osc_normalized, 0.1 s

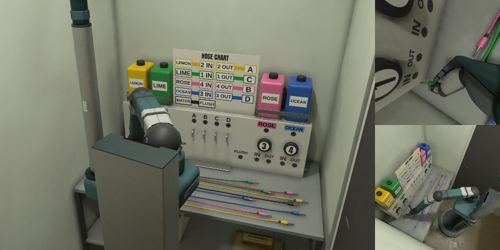R 580 519 73, 42 87 -26, 24 -38 -89, 4, tips 16 33 124, 16 59 125, 7 45 63. Base. Camera -812 -524 1072, 80 40 -45, 45 -89 1

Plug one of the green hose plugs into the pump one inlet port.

[0.011, 0.004, 0.001, 0.053, 0.058, -0.079, 1.00, 0.000, 0.000, 0.000, 0.000, 0.000, 0.000, 0.000, 0.000, 0.000, 0.000, 0.000, 0.000]
